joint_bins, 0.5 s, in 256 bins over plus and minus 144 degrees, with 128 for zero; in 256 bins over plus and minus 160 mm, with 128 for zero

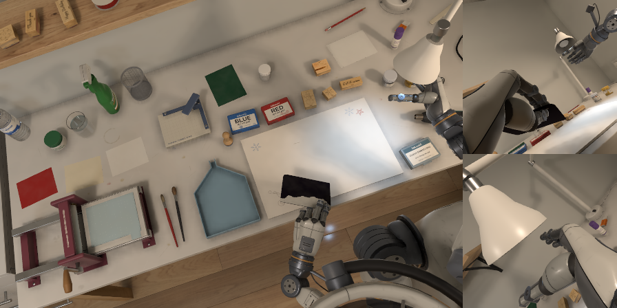R joints -12 14 -17 134 -22 -26 120, 449 -77 271, 67 74 9, 74 -67 3, 96, tips 15 -12 123, 21 106 124, 4 106 125, -13 107 122, -28 104 102. L joints -48 4 33 108 140 -75 -116, 237 208 107, 74 -54 -40, -33 23 -92, 0, tips 15 -39 123, 24 -50 125, 7 -52 125, -10 -43 56, -22 -42 51. Torso joints 552. Camera 19 380 1171, 39 1 -92, -30 -94 -14

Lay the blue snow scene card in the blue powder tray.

128 128 128 128 128 128 128 255 128 128 128 128 128 128 128 128 128 128 128 128 128 128 128 134 135 136 122 130 136 135 1 128 128 128 128 128 128 128 128 128 128 128 128 128 128 128 128
